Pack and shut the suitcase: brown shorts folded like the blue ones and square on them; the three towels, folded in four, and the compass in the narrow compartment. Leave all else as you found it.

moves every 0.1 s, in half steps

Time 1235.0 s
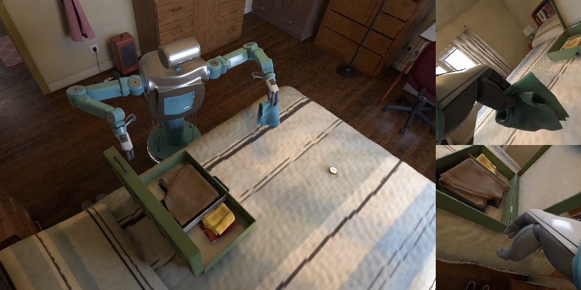C552 R405805464497600506540506409036t515521624i521572625m504572625e334762522 L598772539514591462469541586006t517465624i522444626m504444625e573760647

hold
hold
hold
hold
B503495494
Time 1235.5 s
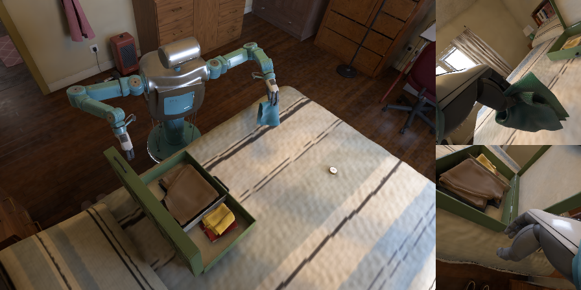C552 R405805464497600506540506409036t515521624i521572625m504572625e334762522 L598772539514591461469541586006t517465624i522444626m504444625e573760647

B508484479
B514471462
B519459447
B523452439
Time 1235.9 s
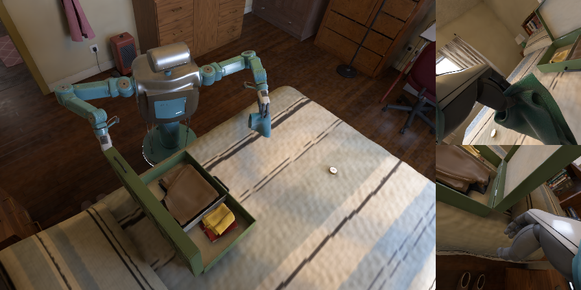C552 R376805459498600506528506404036t515521624i521572625m504572625e317762524 L578773509508591460480541589006t517465624i522444626m504444625e568760624

B523450437
B521453440
B518461450
B513473465
